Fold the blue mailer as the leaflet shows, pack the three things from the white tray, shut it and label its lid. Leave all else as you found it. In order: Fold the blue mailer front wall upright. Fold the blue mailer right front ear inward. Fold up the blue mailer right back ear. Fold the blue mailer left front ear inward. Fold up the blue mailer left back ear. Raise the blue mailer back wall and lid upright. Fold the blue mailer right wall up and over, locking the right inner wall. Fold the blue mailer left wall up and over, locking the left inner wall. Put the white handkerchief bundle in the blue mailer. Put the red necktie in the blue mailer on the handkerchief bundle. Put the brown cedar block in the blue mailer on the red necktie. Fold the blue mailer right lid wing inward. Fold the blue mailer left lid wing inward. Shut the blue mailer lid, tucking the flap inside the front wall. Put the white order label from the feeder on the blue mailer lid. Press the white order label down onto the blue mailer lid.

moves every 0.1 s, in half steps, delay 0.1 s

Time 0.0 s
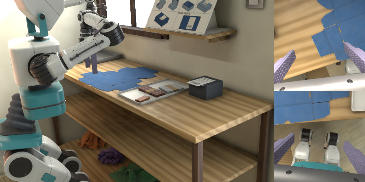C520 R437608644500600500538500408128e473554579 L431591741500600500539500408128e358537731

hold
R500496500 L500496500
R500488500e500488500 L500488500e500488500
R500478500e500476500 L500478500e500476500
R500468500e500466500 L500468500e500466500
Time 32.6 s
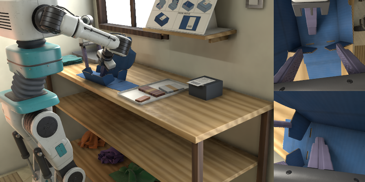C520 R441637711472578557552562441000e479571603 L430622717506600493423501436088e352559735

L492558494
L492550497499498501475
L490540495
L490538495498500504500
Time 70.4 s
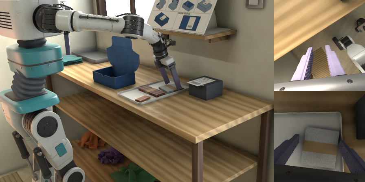C520 R540634638531594516543501410104e494545561 L395600711497600498519499402032e327546738

R487500526e504494521
R488496522
R489476503
R488460484
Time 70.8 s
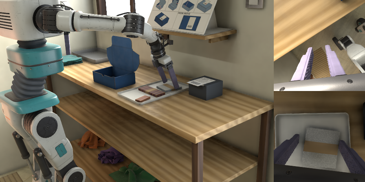C520 R537634643531594516543501410104e495545565 L395600712497600498519499402032e327547738

R493468484
hold
hold
hold
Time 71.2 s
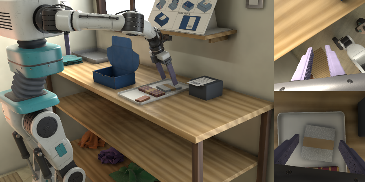C520 R536628641531594516543501410104e495542561 L395600712497600498519499402032e327547738

R500518500
R501536501
R503542503
R503534503
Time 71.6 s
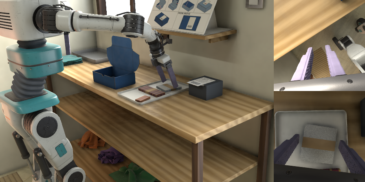C520 R537633641531594516543501410104e495544562 L395600711497600498519499402032e327547738

R501520501
hold
hold
R500502500500500500482
hold
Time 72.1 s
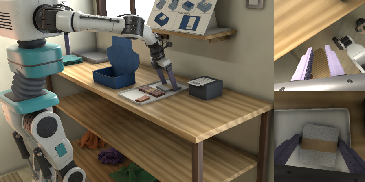C520 R537637641531594516543501410104e495546564 L394600711497600498519499402032e327547738

hold
hold
hold
hold
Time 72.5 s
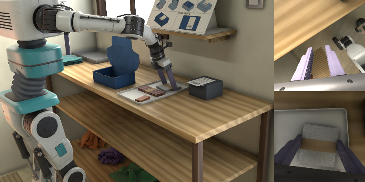C520 R537637641531594516543501410089e495546564 L395600712497600498519499402032e327547738

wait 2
R493472493
R482442487
R462422478e496462452
R439420470e492462445
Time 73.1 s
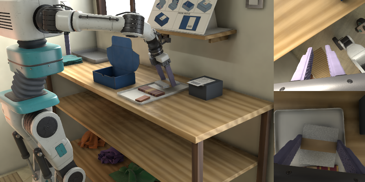C520 R534629639531594516543501410089e495543560 L395600711497600498519499402032e327547738

R417430476500498503500e491470456
R404446492498496504500e495478477
R394466510496494504500
R389480525497492506500
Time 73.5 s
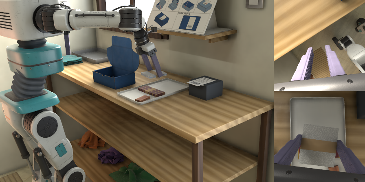C520 R515615635530594516545501411089e493537551 L395600711497600498519499402032e327546738

R387486532497492506500
R386490534497492506500
R390490541497490506500e512494568
R395492549497490506500e509492585
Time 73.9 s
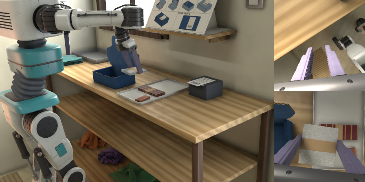C520 R490612642526595516550501414089e495536558 L395600711497600498519499402032e327547738

R403494564497490506500e504496601
R413496577497490506500e497500610
R427498588497490506500e488500613
R435498594498488507500
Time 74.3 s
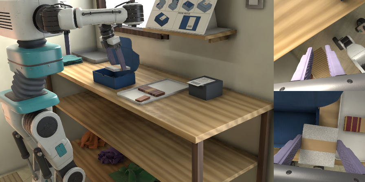C520 R470610656521597514557500418089e495535580 L395600711497600499519499402032e327546738

R439498599498488507500
R444500592498490507500
R464500558500494503500
hold
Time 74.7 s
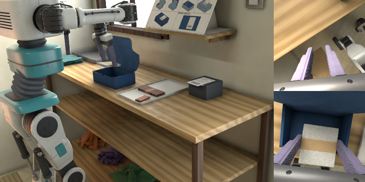C520 R457610676515598513563501422089e489537603 L395600712497600498519499402032e327546738

hold
hold
R500500500
hold
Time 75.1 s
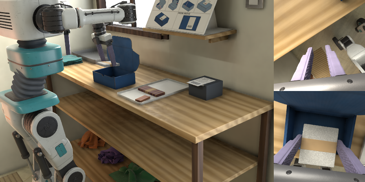C520 R457610677516598514563501422089e488537605 L395600711497600498519499402032e327546738

R508510506
R525526521
R528544526
R522558520e494524508
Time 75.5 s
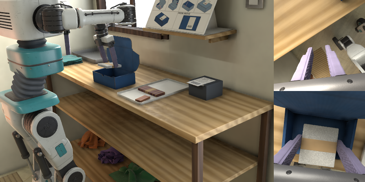C520 R460614680516598514563501422089e487538606 L395600711497600498519499402032e327546738

R512564510e494530505
R504568504e494536503
R500564500e494530503
R500550500
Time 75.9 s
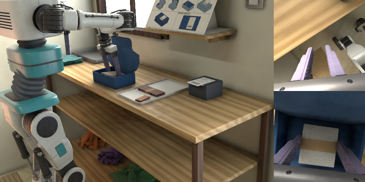C520 R462629682516598514563501422089e486545608 L395600711497600498519499402032e327546738

R500536500
R500530500
R500520500500500500512
hold
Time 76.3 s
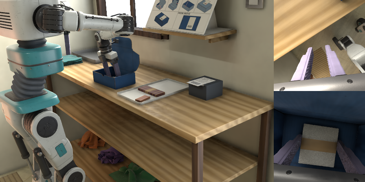C520 R462636682517598514563501422089e485550608 L395600711497600498519499402032e327546738

hold
hold
hold
hold
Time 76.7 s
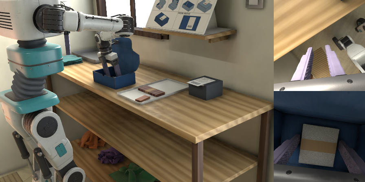C520 R462637682516598514563501422101e484551608 L395600712497600498519499402032e327546738

R500500500
hold
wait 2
R500456500
R500414500
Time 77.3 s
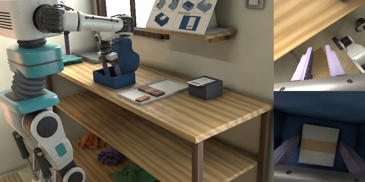C520 R462637682516598514563501422101e484551608 L395600711497600498519499402032e327546738

R495396494e511442495
R489404486499498501471e512446489
R495428466497486500500e518458469
R510458444496470501500e526472443 Le500502500
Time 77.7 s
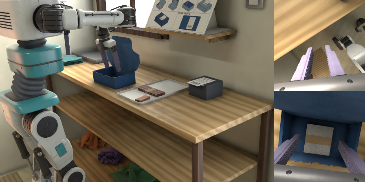C520 R461617681516598514564501423101e487540606 L395600712497600498519499402032e327546738

R536488430491454503500
R559508428490446501500
R567518428490442501500
R569520427489440503500
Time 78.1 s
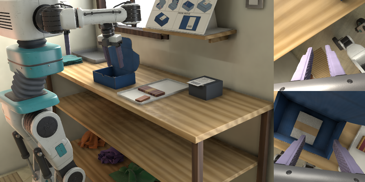C520 R468612667511598514584498446072e493536590 L395600711497600498519499402032e327547738

R569518427490440501500
R570516428490440501500e503496428
R569516430490440501500e500492434
R569516430490440501500
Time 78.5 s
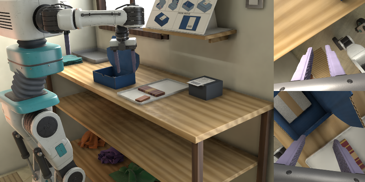C520 R483616651504599510599497489072e496537572 L395600711497600498519499402032e327546738

R570516428490440501500
R569518427490440501500
R569518427492440500500
R564516434492444500500
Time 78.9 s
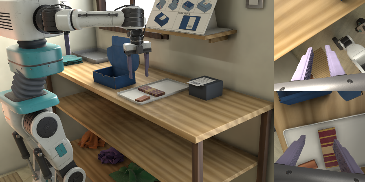C520 R499620635499600504594500534072e495537559 L395600711497600498519499402032e327547738

R538508459494466500500
R512502486497488500500
hold
hold
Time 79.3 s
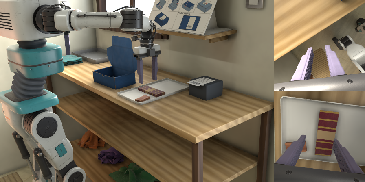C520 R508622626498600500582502557072e494538554 L395600711497600498519499402032e327547738

R510526513500498497500e504502518
R516552523501496499500
R515556522
R510548513500498500500
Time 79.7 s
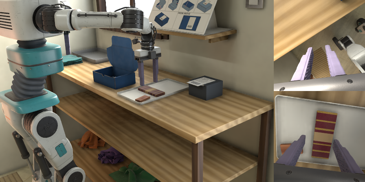C520 R509628629499600500581501559072e495539558 L395600711497600498519499402032e327547738

R505540506
R501534501
R500520500
hold
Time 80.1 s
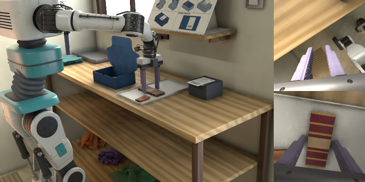C520 R511637630499600499581502559072e495544562 L395600711497600498519499402032e327547738

hold
R500500500500500500481
hold
hold
hold
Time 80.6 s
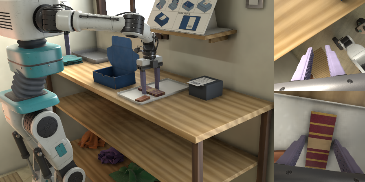C520 R511638630499600500581501559072e495544562 L395600711497600498519499402032e327547738

hold
hold
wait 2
R493466496
R482430490
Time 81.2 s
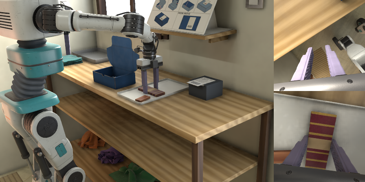C520 R511638630499600500581501559057e495544562 L395600712497600498519499402032e327547738

R461408485e497460465
R437408485e495458463
R420426515500500500500e500472497
R411452551501498499500e507484537
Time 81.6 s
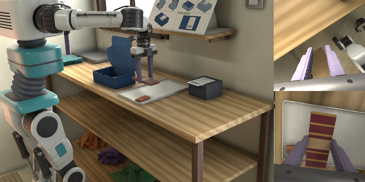C520 R503620628500600500581500559057e494536555 L395600711497600498519499402032e327547738

R407470577502496496500e512488571
R408480587e509488591 Le500496500
R413486591503498497500e504492598
R418488594506498497500e496496603
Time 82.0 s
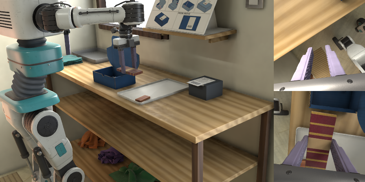C520 R483612642502600501580497561057e496533568 L395600711497600498519499402032e327546738

R422492601506498497500e485494613
R423496603504498496500e477500615
R428500604504498496500e467504614
R434500596504498496500
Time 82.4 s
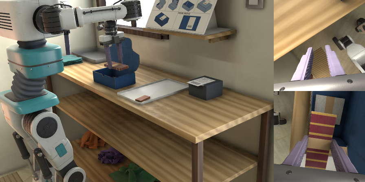C520 R465610663505600504579493562057e492532593 L395600711497600498519499402032e327546738

R459500558
R487500521503498500500
hold
hold
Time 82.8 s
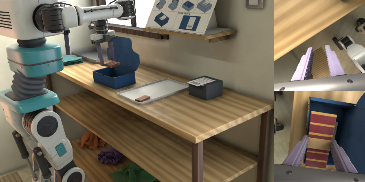C520 R455610677507600506578491562057e486533608 L394600712497600498519499402032e327546738

hold
hold
R517520512
R532542522
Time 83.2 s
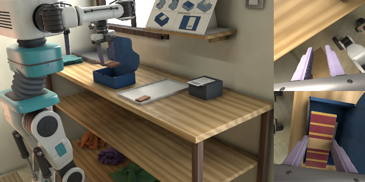C520 R455610677507600506577491563057e487533607 L395600712497600498519499402032e327546738

R526560519
R514568512
R505568506
R501564501e494530505
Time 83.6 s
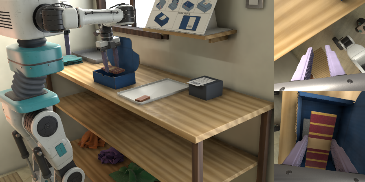C520 R460622681506600505578492563057e485540609 L395600712497600498519499402032e327546738

R501550499e496522504
R500532500501500499512e497514503
R500514500
R499504499500500500500
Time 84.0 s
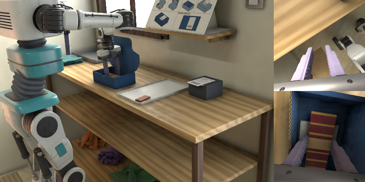C520 R461633681507600506577491563057e484545610 L395600712497600498519499402032e327546738

hold
hold
hold
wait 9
R500462500
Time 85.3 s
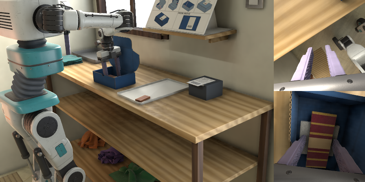C520 R460634681507600506577491563069e484545610 L395600711497600498519499402032e327546738

R499422499
R490404493
R484412480500504500478e512450486
R494440453499516501500e519462462
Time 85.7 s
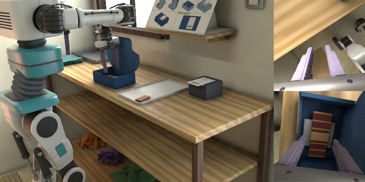C520 R459618679507600507578490562069e486539609 L395600711497600498519499402032e327546738

R511472424498532504500e527480439
R532498406498544504500
R548512400498552504500
R552516398500556506500
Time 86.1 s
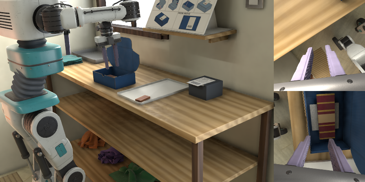C520 R463612663507600505591492540047e492533596 L395600711497600498519499402032e327546738

R552518398500554506500
R555518398497554506500e509504393
R555518398497554506500e499498391
R554516400498554504500
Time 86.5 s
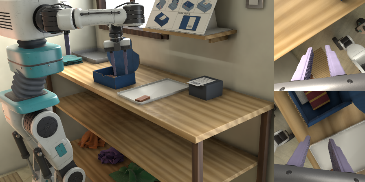C520 R476616640504600503600496499047e496535571 L395600711497600498519499402032e327546738

R554516400498554504500
R552516398498554504500
R554516400498554504500
R554516400498554504500
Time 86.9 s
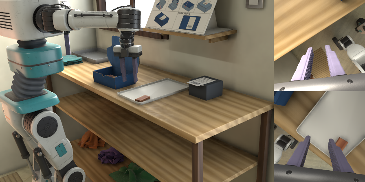C520 R488620618501600501591500458047e492537546 L395600711497600498519499402032e327546738

R551516405498552504500
R531510443499532501500
R510502482
hold
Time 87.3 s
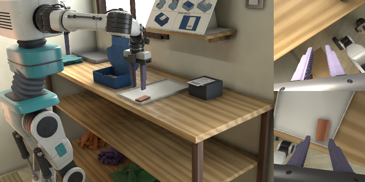C520 R496622602499600501574502433047e484537530 L395600711497600498519499402032e327546738

hold
R513526507500502500500
R524552513
R521556513500502500500
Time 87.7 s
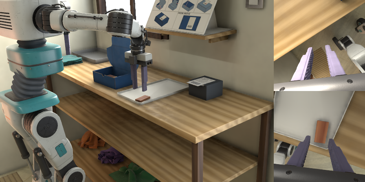C520 R498626603499600501574501432047e484538531 L394600711497600498519499402032e327546738

R513546507e511508520
R506540503e508502514
R501532501
R500520500
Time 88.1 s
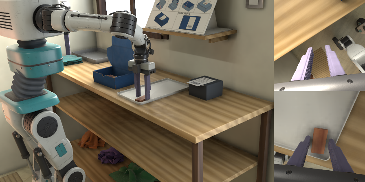C520 R501636605499600501573501432047e487540536 L395600711497600498519499402032e327546738

hold
hold
R500500500500500500484
hold
hold
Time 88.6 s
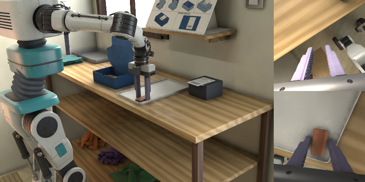C520 R501638605499600501573501432047e487541536 L395600712497600498519499402032e327546738

hold
hold
hold
R492466494
R482430490
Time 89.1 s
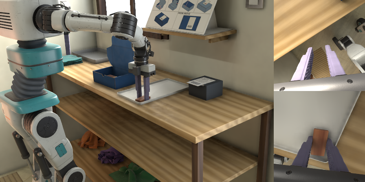C520 R501638605499600501573501432035e487541536 L395600711497600498519499402032e327546738

R461408488
R442406494
R437430535499504501500
R440462582499506501500
